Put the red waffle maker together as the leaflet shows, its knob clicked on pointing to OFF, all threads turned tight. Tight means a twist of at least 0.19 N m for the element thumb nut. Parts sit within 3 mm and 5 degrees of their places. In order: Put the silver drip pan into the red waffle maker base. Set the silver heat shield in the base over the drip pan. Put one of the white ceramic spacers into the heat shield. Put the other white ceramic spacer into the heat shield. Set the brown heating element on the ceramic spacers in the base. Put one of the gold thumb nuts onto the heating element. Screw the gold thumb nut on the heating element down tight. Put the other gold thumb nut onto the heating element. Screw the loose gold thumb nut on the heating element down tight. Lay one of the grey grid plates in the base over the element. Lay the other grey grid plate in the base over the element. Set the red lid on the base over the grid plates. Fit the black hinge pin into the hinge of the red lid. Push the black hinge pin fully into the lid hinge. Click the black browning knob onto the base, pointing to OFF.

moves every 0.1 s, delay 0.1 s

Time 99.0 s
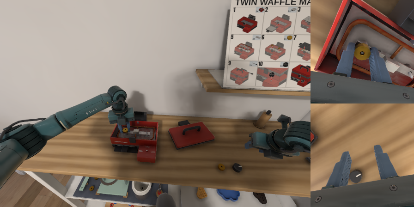C535 R603608322516589543593500464040e634547236 L462617353500600500600500509025e406569302 E504536

L500499501502558500500
L500499501501557500500
L500499501501557500500
L500499501501558500500
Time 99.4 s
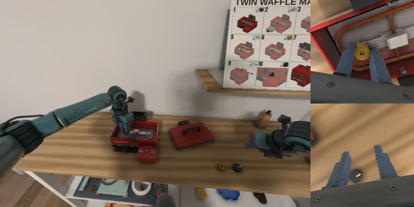C535 R603608322516589543593500464040e634547236 L462617353500600500571500429025e405566303 E504536

L500499501501558500500
L500499501501557500500
L500499501502557500500
L500499501501557500500
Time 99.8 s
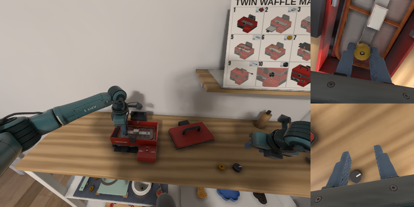C535 R603608322516589543593500464040e634547236 L462617353500600500492500400025e405564303 E504536

L500499501501558500500
L500499501501558500500
L500499501501557500500
L501499501502557500500
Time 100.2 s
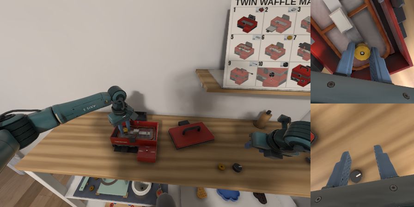C535 R603608322516589543593500464040e634547236 L462617353500600500418500442025e404561304 E504536

L501499501502558500500
L501499501501558500500
L501499501501558500500
L501499501501547499500
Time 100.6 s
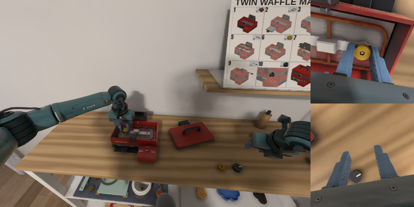C535 R603608322516589543593500464040e634547236 L462617353500600500403500525025e404559304 E504536

L501499501501524499500
hold
hold
L501499501500500500510
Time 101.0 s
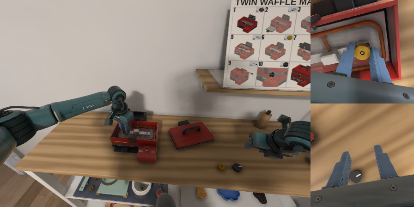C535 R603608322516589543593500464040e634547236 L462618353501600500416500555025e404558304 E504536

hold
hold
hold
L500500499500497500500
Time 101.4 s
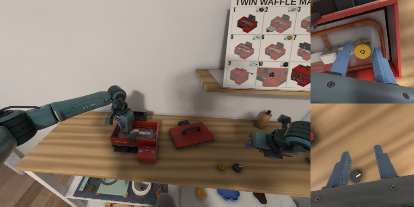C535 R603608322516589543593500464040e634547236 L462617353501600500416500555035e404558304 E504536

L500501499500479500500
L499501500499457500500
L499500500499447500500
L499500500499445500500
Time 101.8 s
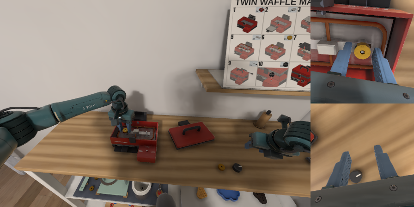C535 R603608322516589543593500464040e634547236 L462617353501600500401501515035e404559304 E504536

L500500499499445500500
L500500500499445500500
L500500500499445500500
L500500500500445500500
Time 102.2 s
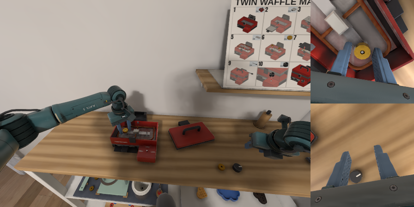C535 R603608322516589543593500464040e634547236 L462617353500600500422500437035e404561304 E504536

L500501500500445500500
L500500500499445499500
L499500500499445499500
L499500500499445500500
